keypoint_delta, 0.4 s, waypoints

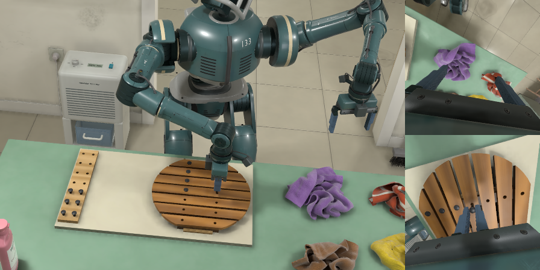R 134 1358 1323, 0 100 0, -7 0 -100, 14. L 544 1200 1450, 0 100 0, 98 0 18, 110. Base. Camera 2218, 4 66 75, 100 -6 0

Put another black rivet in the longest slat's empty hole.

R501517501500500492501500506 L500500500 B500500500
